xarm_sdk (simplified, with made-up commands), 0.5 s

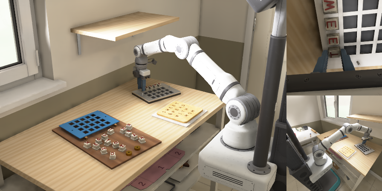R 739 -224 37, 0 -1 -100, -94 34 0, 29. Base. Camera -370 1370 834, 52 -76 -40, -82 -57 0
arm.set_servo_cartesian([738.6, -224.2, 36.7, -180.0, -0.5, -110.1])
arm.set_gripper_position(222)
base.move(0.0, 0.0, 0.0)

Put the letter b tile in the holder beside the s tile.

arm.set_servo_cartesian([718.8, -161.2, 67.1, -180.0, -0.5, -110.1])
